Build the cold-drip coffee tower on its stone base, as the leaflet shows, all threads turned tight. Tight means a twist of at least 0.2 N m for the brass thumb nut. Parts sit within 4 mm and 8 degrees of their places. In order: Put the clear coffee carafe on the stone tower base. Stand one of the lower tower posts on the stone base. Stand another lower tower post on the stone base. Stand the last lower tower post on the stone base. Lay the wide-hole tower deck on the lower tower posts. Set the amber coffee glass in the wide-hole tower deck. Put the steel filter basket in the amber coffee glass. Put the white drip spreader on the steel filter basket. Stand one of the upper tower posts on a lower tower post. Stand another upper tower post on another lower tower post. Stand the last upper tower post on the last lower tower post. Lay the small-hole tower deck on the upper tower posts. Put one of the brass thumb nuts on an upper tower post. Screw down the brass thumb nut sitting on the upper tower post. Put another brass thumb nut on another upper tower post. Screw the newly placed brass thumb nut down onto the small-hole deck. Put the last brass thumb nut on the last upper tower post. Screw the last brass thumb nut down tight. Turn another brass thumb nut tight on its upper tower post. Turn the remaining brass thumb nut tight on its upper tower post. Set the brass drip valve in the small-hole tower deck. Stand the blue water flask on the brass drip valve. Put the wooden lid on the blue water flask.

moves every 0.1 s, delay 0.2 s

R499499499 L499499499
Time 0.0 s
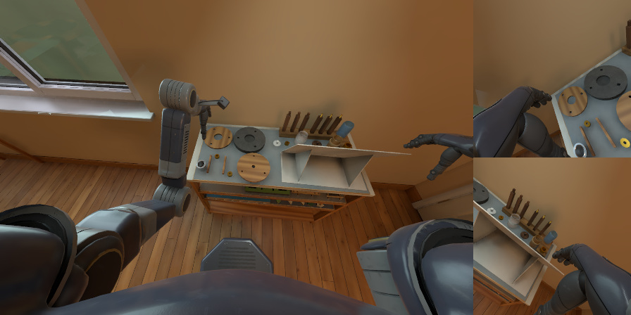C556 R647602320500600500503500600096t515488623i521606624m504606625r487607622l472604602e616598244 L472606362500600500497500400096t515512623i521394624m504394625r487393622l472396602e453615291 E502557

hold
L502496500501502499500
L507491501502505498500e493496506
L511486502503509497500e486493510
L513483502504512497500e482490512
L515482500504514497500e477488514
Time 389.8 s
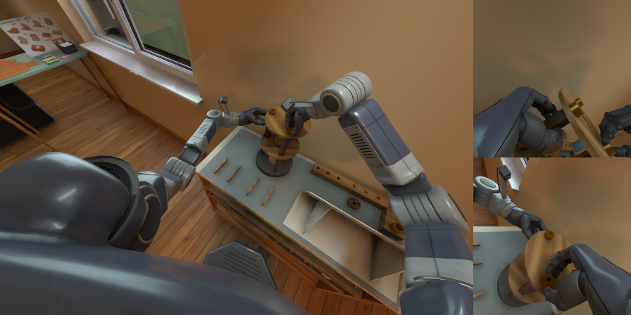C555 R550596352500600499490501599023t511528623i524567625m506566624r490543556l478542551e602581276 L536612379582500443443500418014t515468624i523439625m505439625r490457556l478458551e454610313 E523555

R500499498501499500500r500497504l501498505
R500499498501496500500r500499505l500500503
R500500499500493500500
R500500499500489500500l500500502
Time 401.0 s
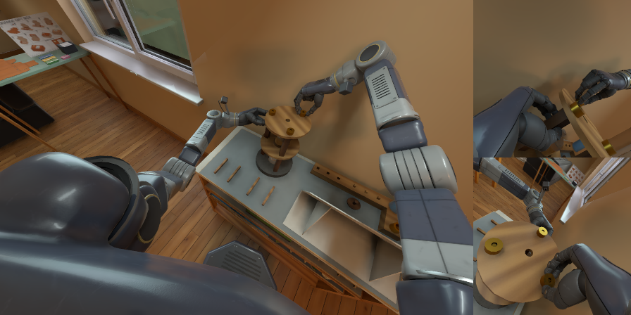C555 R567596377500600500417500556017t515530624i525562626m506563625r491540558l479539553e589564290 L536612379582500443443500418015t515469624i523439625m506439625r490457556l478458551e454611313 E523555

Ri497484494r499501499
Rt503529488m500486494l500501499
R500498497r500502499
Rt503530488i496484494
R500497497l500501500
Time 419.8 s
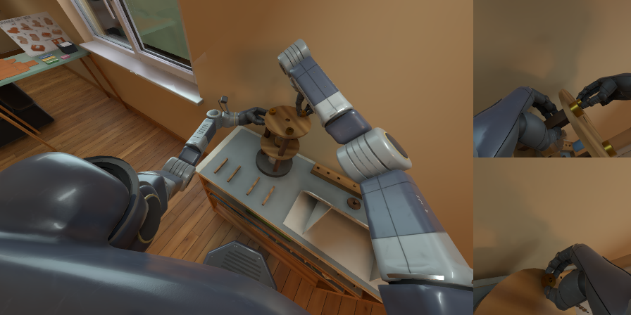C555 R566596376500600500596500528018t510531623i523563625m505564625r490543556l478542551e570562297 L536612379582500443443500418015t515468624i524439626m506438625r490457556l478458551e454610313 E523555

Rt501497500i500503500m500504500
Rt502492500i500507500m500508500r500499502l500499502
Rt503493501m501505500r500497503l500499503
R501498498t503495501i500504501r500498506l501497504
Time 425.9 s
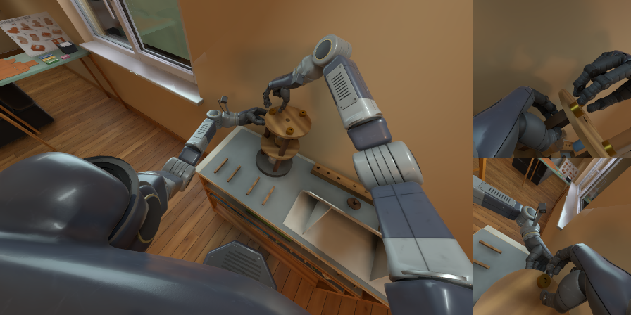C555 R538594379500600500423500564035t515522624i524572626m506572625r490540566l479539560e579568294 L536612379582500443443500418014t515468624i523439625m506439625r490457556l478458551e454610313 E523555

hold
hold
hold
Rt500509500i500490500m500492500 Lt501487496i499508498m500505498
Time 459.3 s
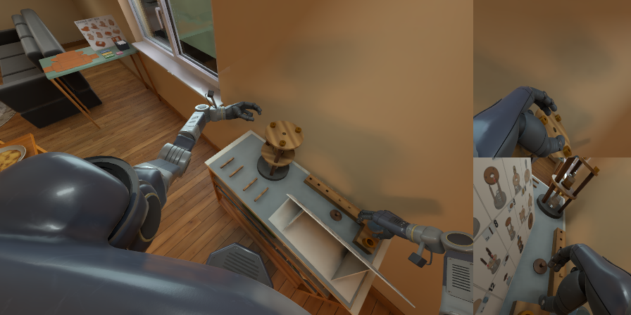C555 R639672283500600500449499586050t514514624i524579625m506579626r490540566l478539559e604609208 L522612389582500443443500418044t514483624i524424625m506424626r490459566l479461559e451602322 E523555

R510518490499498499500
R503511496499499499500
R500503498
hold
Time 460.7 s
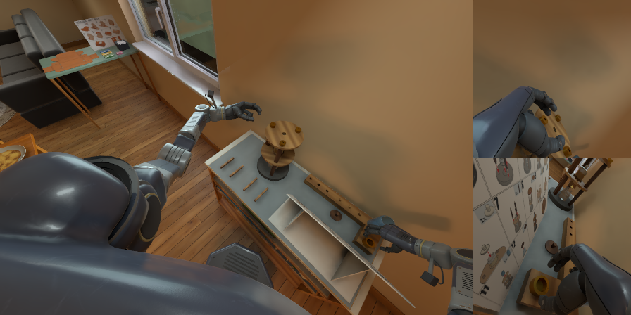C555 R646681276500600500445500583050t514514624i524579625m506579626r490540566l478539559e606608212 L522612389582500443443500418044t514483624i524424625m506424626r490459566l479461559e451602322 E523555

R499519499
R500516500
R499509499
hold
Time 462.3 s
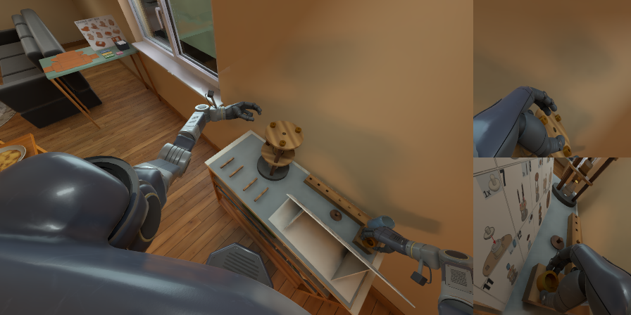C555 R647690275500600500445500583032t515521625i524568626m506569626r490540566l478539559e606609216 L522612389582500443443500418044t514483624i524424625m506424626r490459566l479461559e451602322 E523555

Rt501513498i499497499m500493499r500500497l501500498
Rt501511498i499498499m500494499
R499498499t501511498i499497499r500500497l501500497
R499490499t501512498i500496499m500494498r500500497
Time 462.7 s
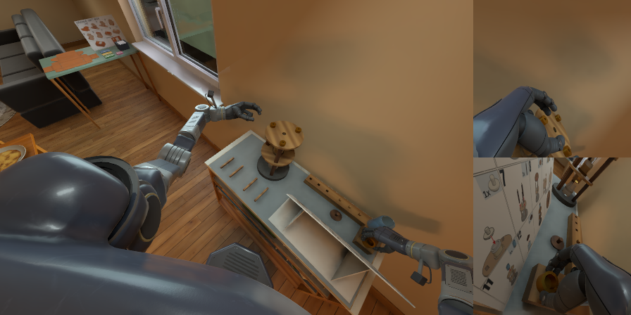C555 R647690275500600500445500583031t515521624i524567626m506568625r490541565l479539558e606608216 L522612389582500443443500418044t514483624i524424625m506424626r490459566l479461559e451602322 E523555

R499481499t500511498i500495499r500500497l501500498e502496491
R499476499t500512498m500493498r500500497l500500498e502495488
R498471500t500513497i499494498r500500497l500500498
R494462505t500515497m500492497l500500498
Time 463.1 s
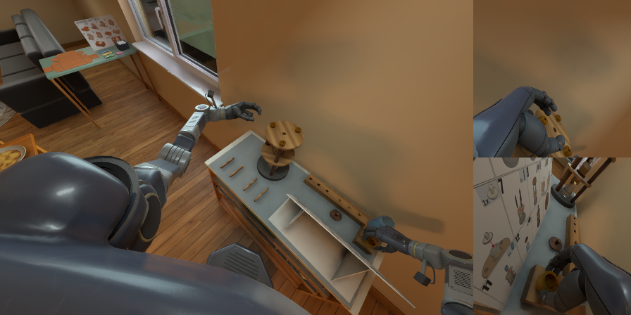C555 R647685275500600500445500583031t516522624i524567626m506568625r490540561l479539555e606608212 L521612389582500443443500418044t514483624i524424625m506424626r490459566l479461559e451602322 E523555

R490455511500501500500t501515497i499494498r500501497l500501498
R482457519500503500500l500501498e499498491
R475463527500504501500e499500496
R470469533500505501500r499501499l500501499e498503503
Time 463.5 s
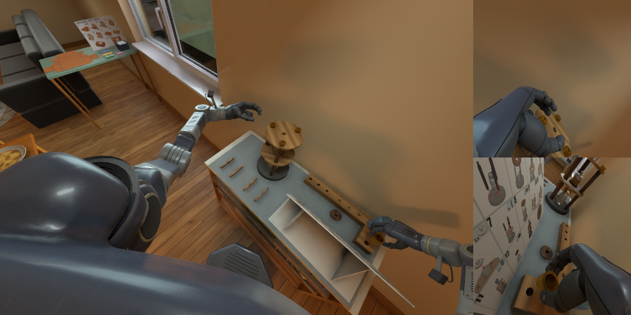C555 R644668279501600500446500584030t515522624i524567625m506568625r490541558l479540553e605607207 L522612389582500443443500418044t514483624i524424625m506424626r490459566l479461559e451602322 E523555

R467473536500505500500e499503507
R467475536500505500500e501502510
R467476536501506500500r500501499l500501499e503501513
R467476536501506500500
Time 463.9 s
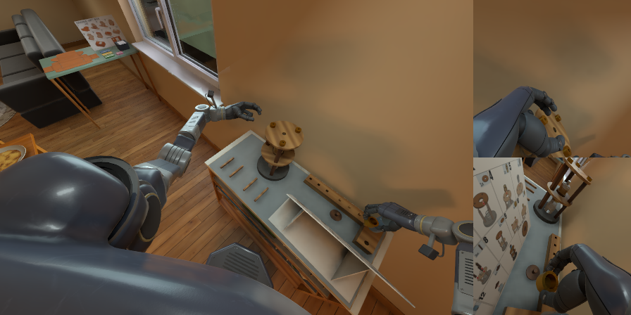C555 R631655294500600499452501588030t515522624i524567625m506568625r490542557l478541552e605608209 L522612389582500443443500418044t514483624i524424625m506424626r490459566l479461559e451602322 E523555

R467476536500505501500
R468476536500505500500
R468475536501506500500
R468475536501506500500e511491528
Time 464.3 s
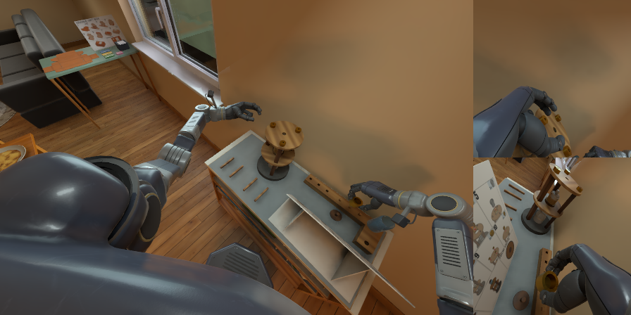C555 R616645310500600499459501591030t515522624i524567625m506568625r490542556l478542551e608607217 L522612389582500443443500418044t514483624i524424625m506424626r490459566l479461559e451602322 E523555

R468475536500505500500e512488531
R467476535500505500500e509487535
R467476535501506500500e507487537
R468476536501506500500e505485540
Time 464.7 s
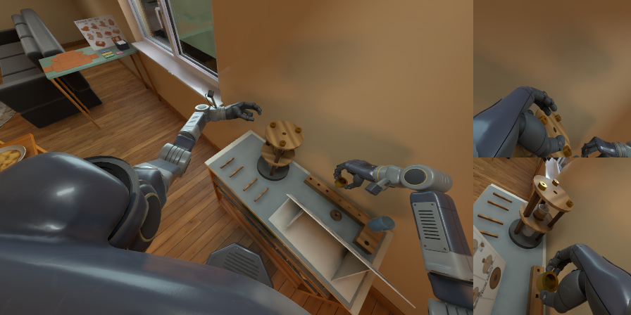C555 R602634327500600499467501594030t515522624i524567625m506568625r490542556l478542551e612603231 L522612389582500443443500418044t514483624i524424625m506424626r490459566l479461559e451602321 E523555

R468475536500505500500e502483543
R468475535500505500500e498481544
R468476535501506500500e495480543
R468476535501506500500
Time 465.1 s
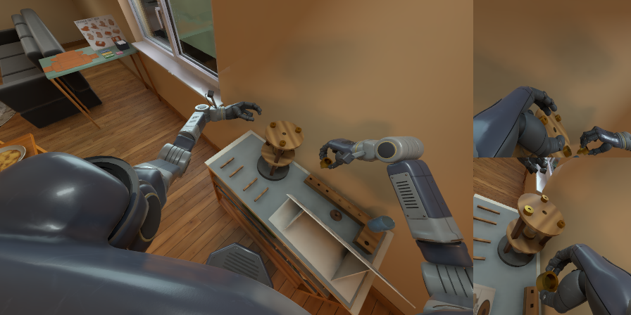C555 R588623343500600499475501597030t515522624i524567625m506568625r490542556l478542551e613595249 L522612389582500443443500418044t514483624i524424625m506424626r490459566l479461559e451602321 E523555

R468475535501505500500
R468475535500505500500
R468476535500506500500
R467477536501506500500e475474540
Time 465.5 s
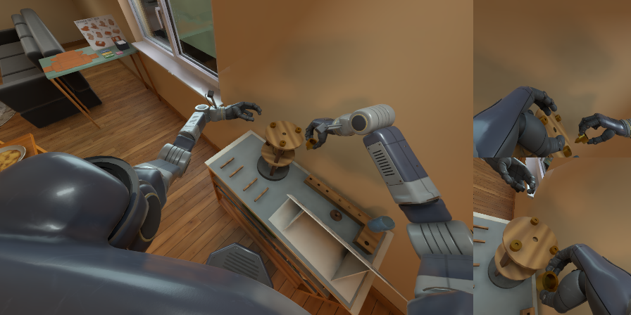C555 R572612361500600499484501599030t516522624i524567625m506568625r490542556l478542551e607586268 L522612389582500443443500418044t514483624i524424625m506424626r490459566l479461559e451602321 E523555

R469482535501505500500e472475536
R475502528501504500500e474488525
R482521519501503500500
R492526508
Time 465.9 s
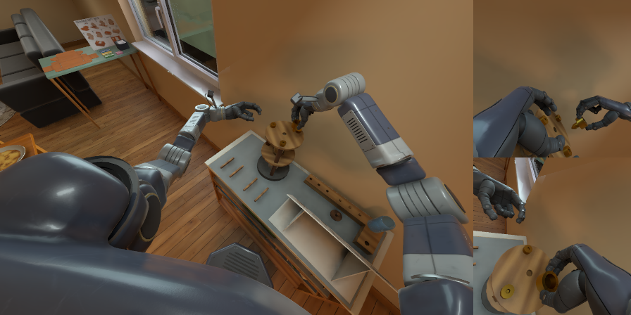C555 R559605375500600499491501600030t516522624i524567625m506568625r490542556l478542551e596576283 L522612389582500443443500418044t514483624i524424625m506424626r490459566l479461559e451602321 E523555

R499521501
R502511497
R502503497
hold
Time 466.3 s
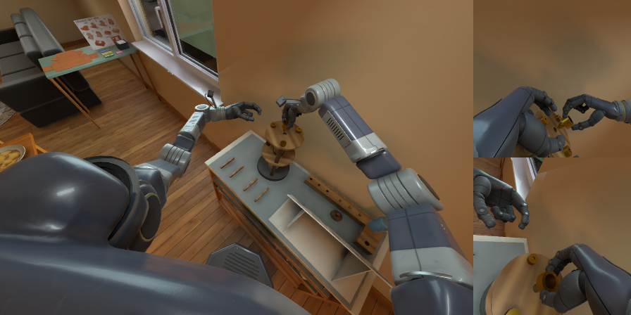C555 R556615379500600499493501600030t516522624i524567625m506568625r490542556l478542551e592580284 L522612389582500443443500418044t514483624i524424625m506424626r490459566l479461559e451602321 E523555

hold
hold
Rm500491497r500501500
hold
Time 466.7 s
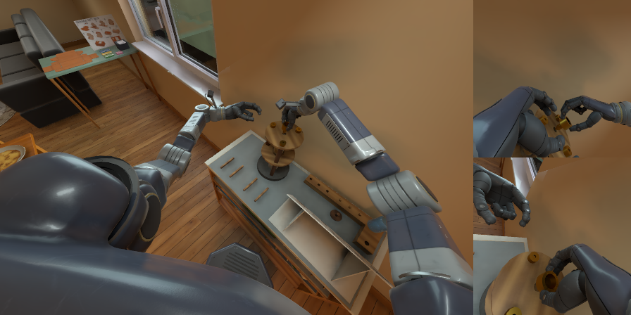C555 R556616379500600500493500600030t516522624i524567625m506568625r490542556l478542551e592580284 L522612389582500443443500418044t514483624i524424625m506424626r490459566l479461559e451602321 E523555

R502498497
hold
hold
hold
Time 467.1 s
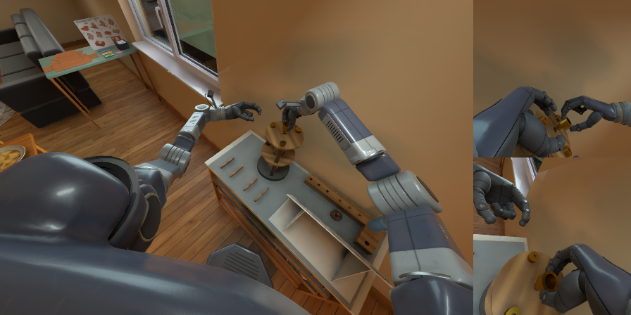C555 R556615379500600500493500600030t516522624i524567625m507568625r490543556l478542551e593580283 L522612389582500443443500418044t514483624i524424625m506424626r490459566l479461559e451602321 E523555

R499499498500500498500
R499499498500500495500
hold
hold
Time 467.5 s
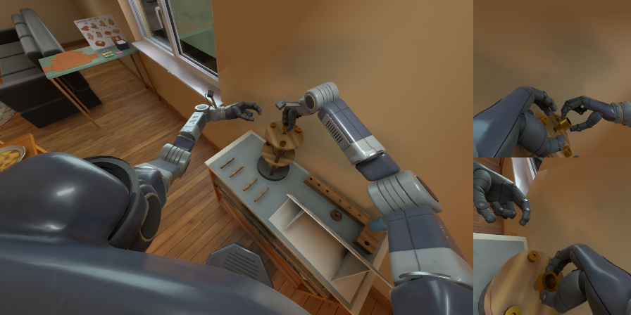C555 R556616379504600500493501600030t516522624i524567625m507568625r490543556l478542551e592580284 L522612389582500443443500418044t514483624i524424625m506424626r490459566l479461559e451602321 E523555

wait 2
R501499499
R502500499
R501502498
R501504498
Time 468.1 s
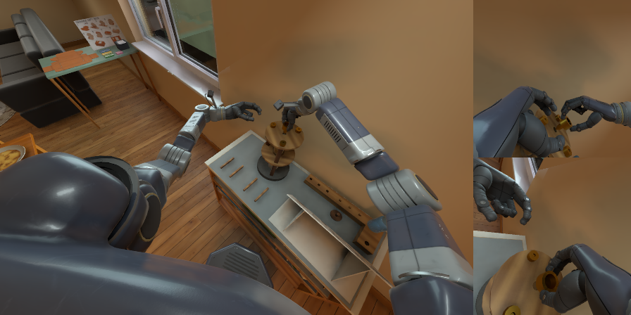C555 R556616379505600500493501600030t516522624i524567625m507568625r490543556l478542551e592579284 L522612389582500443443500418044t514483624i524424625m506424626r490459566l479461559e451602321 E523555

R500504498
R500504498
R500504498
R501504498
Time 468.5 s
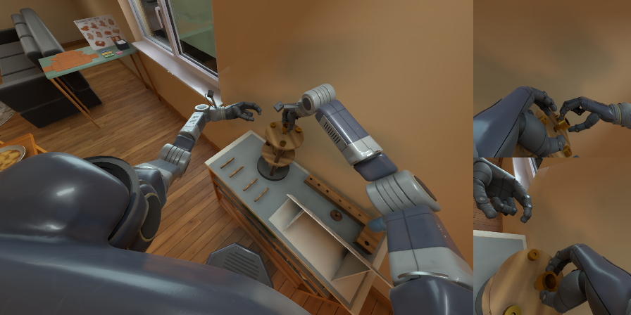C555 R557618379505600500493501600030t516522624i524567625m507568625r490543556l478542551e592581284 L522612389582500443443500418044t514483624i524424625m506424626r490459566l479461559e451602321 E523555

R501504498
R500505499
R500505499
R500504498
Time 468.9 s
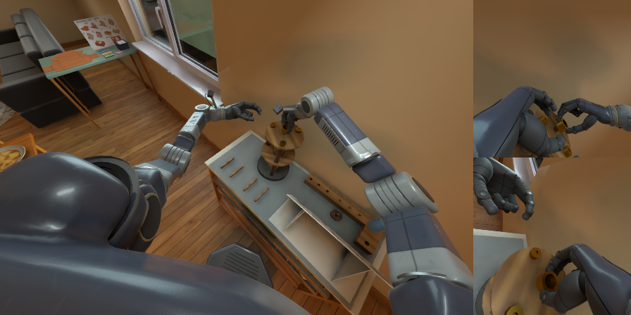C555 R557620379504600500493501600030t516522624i524567625m507568625r490543556l478542551e592582283 L522612389582500443443500418044t514483624i524424625m506424626r490459566l479461559e451602321 E523555

R501504498
R501504498
R500504498t502516496i499495499m499490496
R500504498
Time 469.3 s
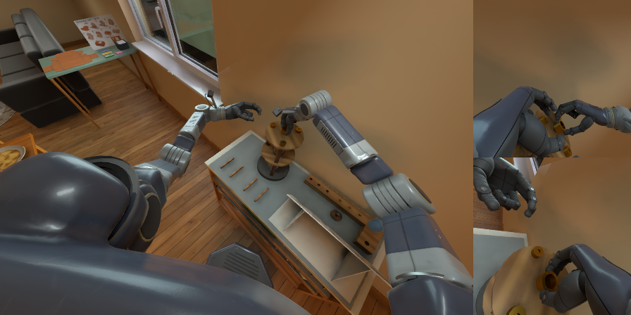C555 R557623379504600500493501600030t516522624i524567625m507568625r490543556l478542551e591583283 L522612389582500443443500418044t514483624i524424625m506424626r490459566l479461559e451602321 E523555

hold
R500500498
Rt500515497
hold
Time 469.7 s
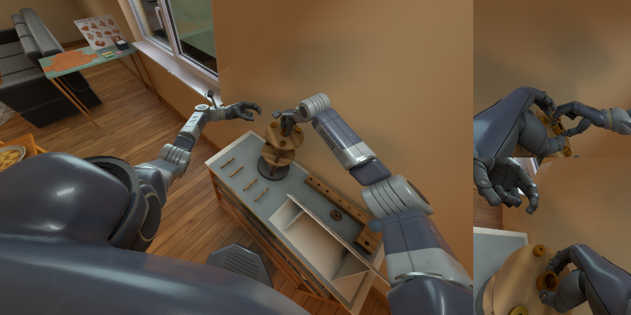C555 R557624379505600500493500600030t517522624i524567625m506567625r490543556l478542551e591584283 L522612389582500443443500418044t514483624i524424625m506424626r490459566l479461559e451602321 E523555

E497500
E481500
E453500
E427500
E415500
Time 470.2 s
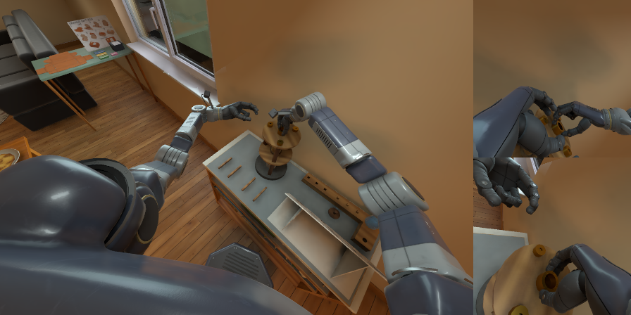C555 R545624383504600500486501599030t517522624i524567625m506567625r490543556l478542551e587584289 L510612390586500449449500414044t514483624i524424625m506424626r490459566l479461559e445602317 E519555

Rt499515497 E427500
E454500
hold
hold
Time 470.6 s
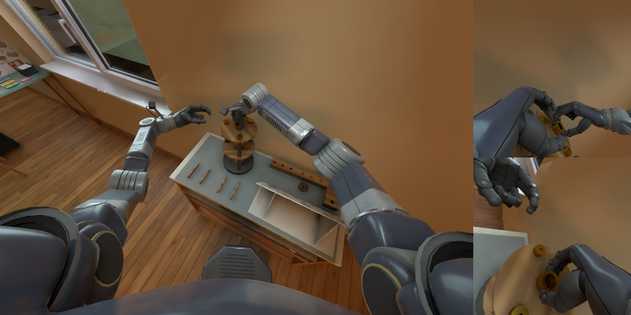C555 R495624388504600502454501589030t516522624i524567625m506567625r490543556l478542551e565584314 L459612384598500480480500402044t514483624i524424625m506424626r490459566l479461559e421602294 E500555

hold
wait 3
Rt499510498i500497499m500494498
Rt500502500i500499500m500499500
Rt500499500i500501500m500501500
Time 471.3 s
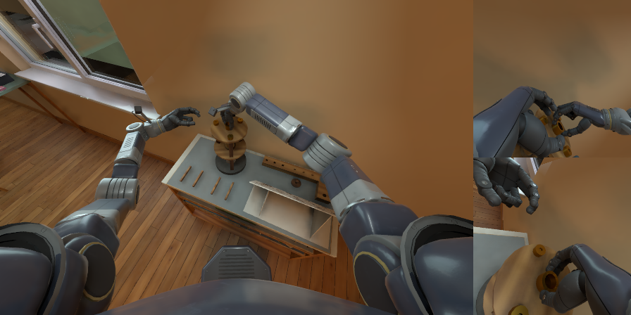C555 R492624388504600502453501588030t516522624i524567625m506567625r490543556l478542551e563584315 L456612383598500482482500402044t514483624i524424625m506424626r490459566l479461559e420602292 E499555

Rt500498500i500503500m500502500
Rt500497500i500504500m500503500
Rt500495500i500507500m500506500r500499501l500500501
Rt500488500i500514500m500514500r500498503l500498504
Rt500485500i500518500m500518500r500499503l500499503
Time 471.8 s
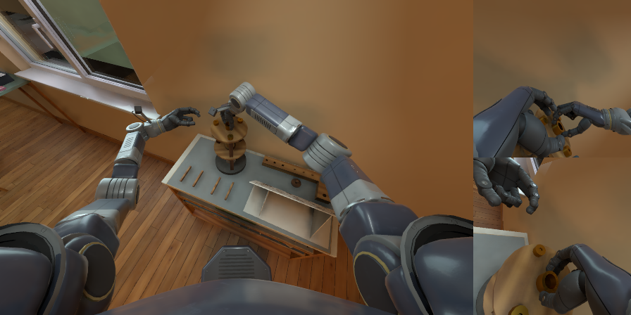C555 R492624388504600502453501588037t516519625i524571625m506571625r490543556l478542551e563584315 L456612383598500482482500402044t514483624i524424625m506424626r490459566l479461559e420602292 E499555

Rt500489500r500498506l500499504
Rr500500504
Rr500499503l501498504
Rr500500502
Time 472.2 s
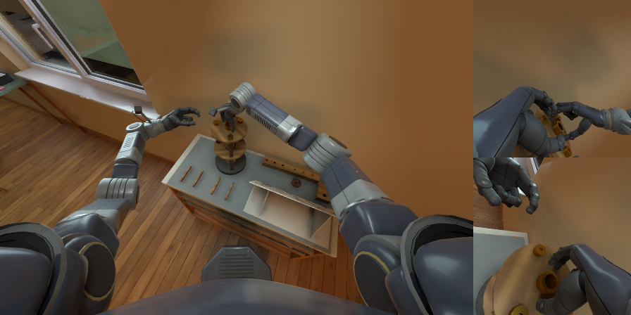C555 R492624388504600502453501588069t515505625i524589625m506588625r490541561l478541555e563584315 L456612383598500482482500402044t514483624i524424625m506424626r490459566l479461559e420602292 E499555

Rr500500502l501499503
Rr500500502
R501494499r500500502
R502482498l500500501e501489504
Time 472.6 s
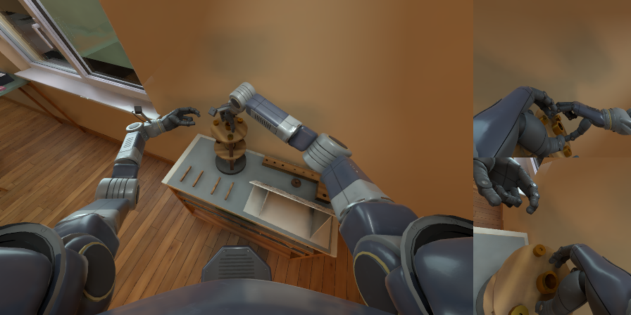C555 R492624388504600502453501588071t515504625i524590625m506589625r490541564l479539559e563584315 L456612383598500482482500402044t514483624i524424625m506424626r490459566l479461559e420602292 E499555

R509474496
R527480492500501500500
R541492487500502500500
R549504485500502501500e538514484
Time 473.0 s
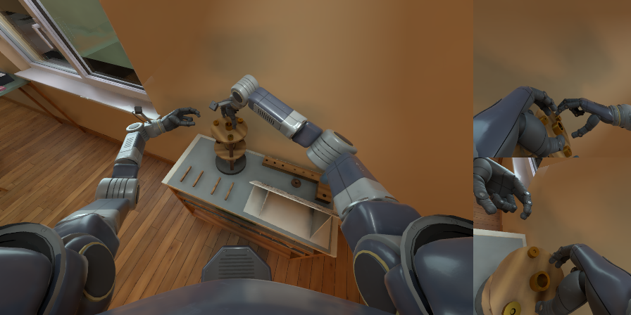C555 R500616386504600502454500589071t515504625i524590625m506589625r490541566l478539560e569581315 L456612383598500482482500402044t514483624i524424625m506424626r490459566l479461559e420602292 E499555

R551513485499502501500e538517479
R551517485499502500500e534518475
R550517485500502500500e532518472
R550517484500502500500
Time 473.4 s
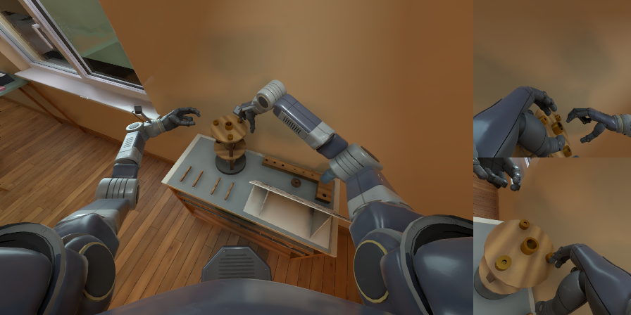C555 R519621381503600501457500590071t515504625i524590625m506589625r490541566l478539560e585589305 L456612383598500482482500402044t514483624i524424625m506424626r490459566l479461559e420602292 E499555

R550516484499502500500
R550516485
R550517485499502501500e520512467
R550517485e518510467
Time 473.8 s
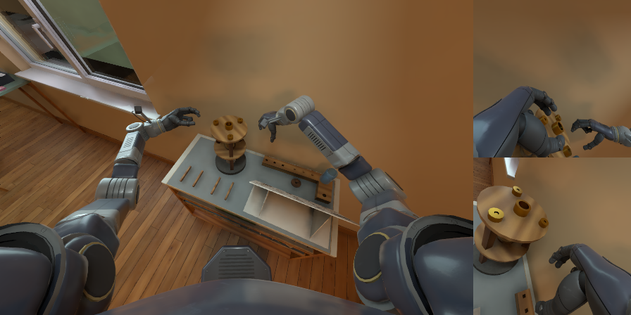C555 R542628375503600501459500591071t515504625i524590625m506589625r490541566l478539560e598597290 L456612383598500482482500402044t514483624i524424625m506424626r490459566l479461559e420602292 E499555

R550516485500502500500e515510468
R549516485500502500500e512510469
R549516485500502500500e509508471
R550516485499502500500e507506473
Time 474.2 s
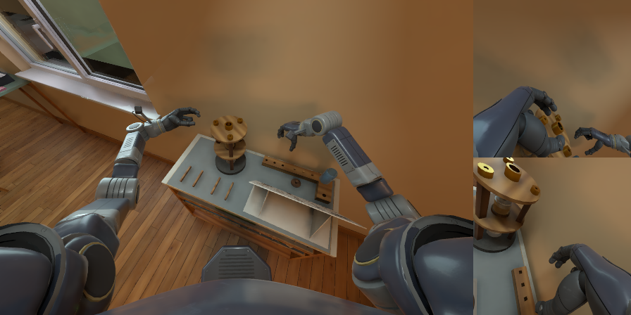C555 R564636369502600501462500592071t515504625i524590625m506589625r490541566l478539560e605602275 L456612383598500482482500402044t514483624i524424625m506424626r490459566l479461559e420602293 E499555

R550516485499502500500e505505475
R549516485500502500500e505504478
R549516485500502501500e504502480
R549517485e503501484
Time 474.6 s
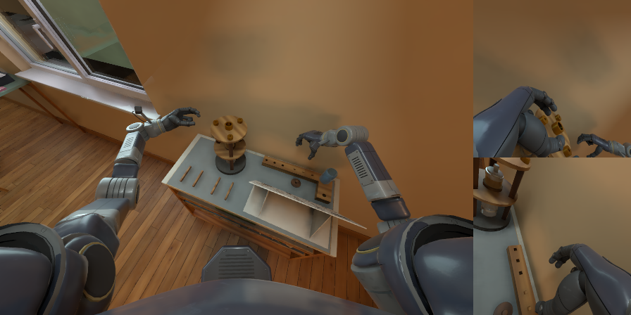C555 R586643363502600501465500594071t515504625i524590625m506589625r490541566l478539560e607605263 L456612383598500482482500402044t514483624i524424625m506424626r490459566l479461559e420602293 E499555

R550516485500502500500e503500487
R550516485500502500500e504499490
R548517485500502500500e504497494
R542519487500502500500
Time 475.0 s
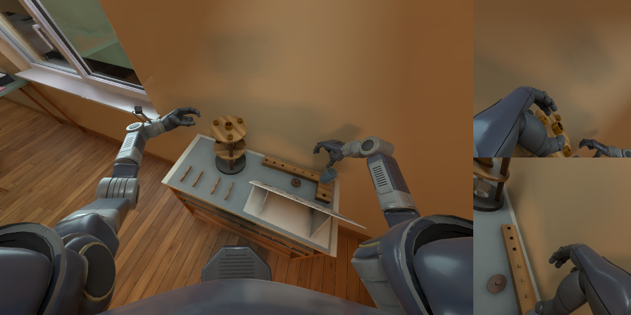C555 R611652356500600500468500595071t515504625i524590625m506589625r490541566l478539560e609605256 L456611383598500482482500402044t514483624i524424625m506424626r490459566l479461559e419602293 E499555

R533521490
R518521494
R505517497
R500508498
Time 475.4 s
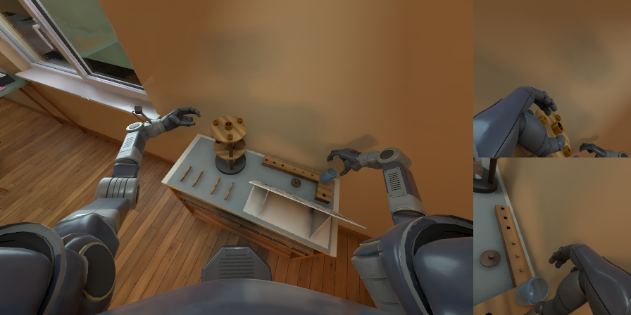C555 R623661353500600500469500595071t515504625i524590625m506589625r490541566l478539560e608605256 L456612384598500482482500402044t514483624i524424625m506424626r490459566l479461559e419602293 E499555

R499501499
hold
hold
hold
hold
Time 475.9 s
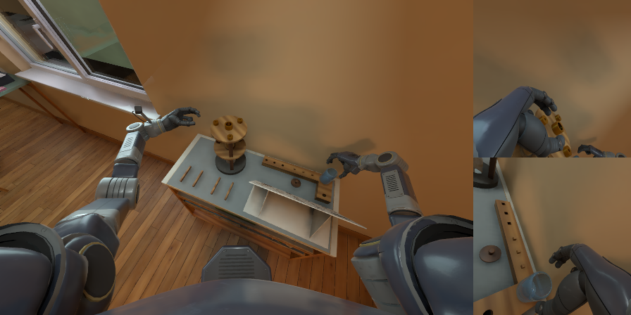C555 R623663352500600500469500595071t515504625i524590625m506589625r490541566l478539560e608606256 L456612383598500482482500402044t514483624i524424625m506424626r490459566l479461559e419602293 E499555

R498499499
hold
hold
R500507499
R500515499
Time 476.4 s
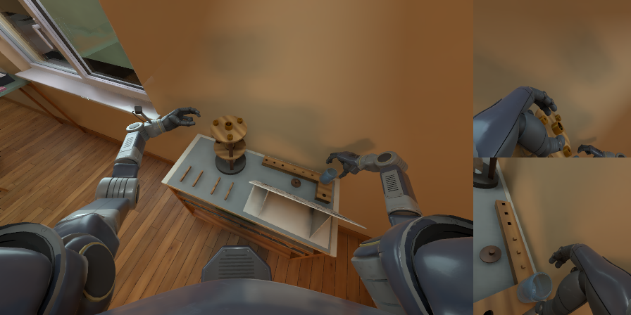C555 R623663352500600500469500595071t515504625i524590625m506589625r490541566l478539560e608606256 L456612383598500482482500402044t514483624i524424625m506424626r490459566l479461559e419602293 E499555

R500518499
R500517500
R499515499
R499512499
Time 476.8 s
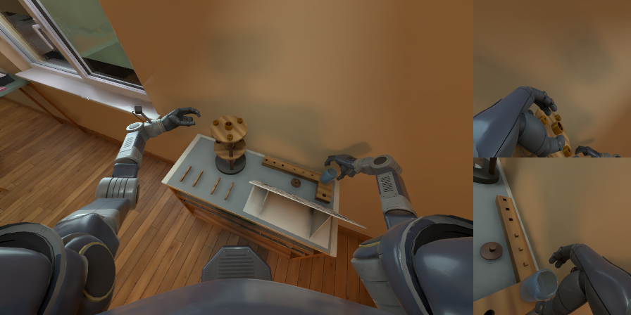C555 R623671352500600500469500595071t515504625i524590625m506589625r490541566l478539560e606608258 L456612383598500482482500402044t514483624i524424625m506424626r490459566l479461559e419602293 E499555

R499506499
hold
hold
R500499498t500503500i500496500m501496500
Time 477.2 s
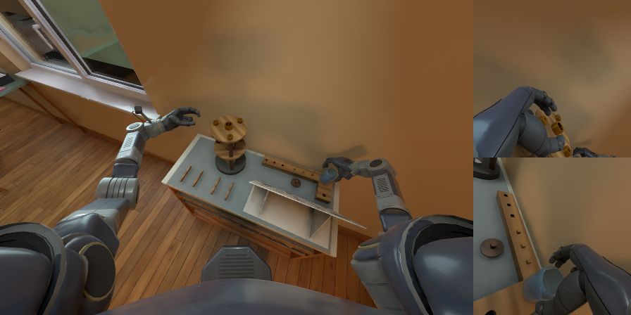C555 R623674353500600500469500595071t515504625i524590625m506589625r490541566l478539560e605608259 L456612383598500482482500402044t514483624i524424625m506424626r490459566l479461559e419602293 E499555

Rt500504500i500495500m501495500
Ri500495500m500495500
Rt499504500i500495500m500495500
Rt499504500i500495500m500495500
Ri500495500m500495500
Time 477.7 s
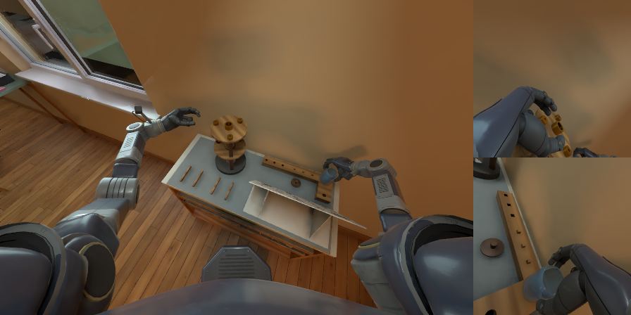C555 R623674352500600500469500595061t515508625i524584625m506584625r490541566l478539560e605608258 L456612383598500482482500402044t514483624i524424625m506424626r490459566l479461559e419602293 E499555

Rt500504500i500495500m500495500
Rt500504500i500495500m500495500
Rt500499500i500495500m500501500
Rt500504500i499498500m500498500
Rt501514498i499495499m500494498r500500498l500500498
